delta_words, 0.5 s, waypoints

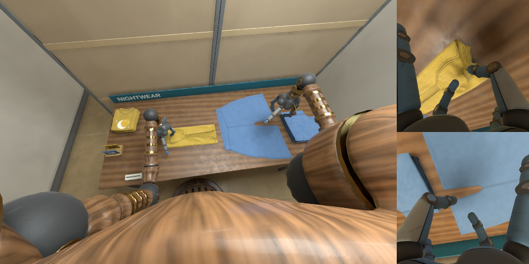R 563 781 548, 0 100 0, -63 0 78, 45, tips 0 -33 179, 146 0 157, 0 32 179, -146 0 158. L -239 909 426, 11 99 2, -98 11 -15, 37, tips 0 29 179, 145 0 159, 0 -28 179, -146 0 158. Base. Camera 969, 0 89 45, 100 0 0

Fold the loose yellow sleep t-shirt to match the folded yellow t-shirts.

R right 0 open 1t500500500i500500500m500501500r500500500 L left 2 down 6 tipleft 1 open 15t500508500i502500498m500492500r500500500 B500500500
